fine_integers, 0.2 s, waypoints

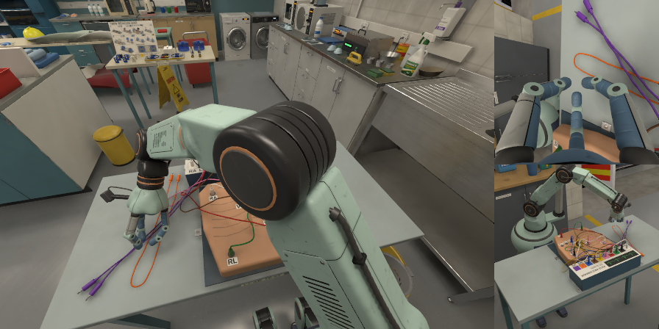R 305 410 105, -52 31 -80, 68 -42 -61, 20, tips 0 -18 146, 15 9 146, -15 9 147. Base. Head -13 46. Camera 57 192 587, 68 -16 -72, -22 -97 0
30468,40968,10452,-22180,-12471,4265,1960,0,-1827,14646,1534,881,14643,-1499,890,14670,0,0,0,-2245,7988

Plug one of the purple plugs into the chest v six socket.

30000,46942,8507,-22775,-8688,3423,1998,0,-1836,14645,1547,879,14623,-1522,922,14650,14,-5,0,-2234,7992
